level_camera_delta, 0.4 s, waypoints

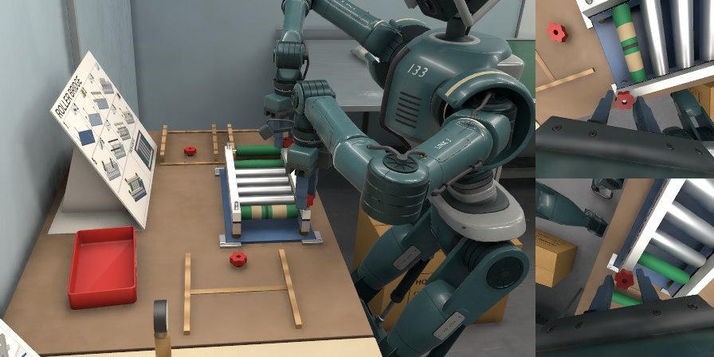R 58 557 1297, 0 100 0, -69 0 -72, 39. L 91 556 1009, 0 100 0, 42 0 91, 39. Base. Camera 647, 1 45 89, 100 -3 0

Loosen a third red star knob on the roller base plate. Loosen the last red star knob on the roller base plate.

R500500500500531500488 L500500500501531500489 B500500500
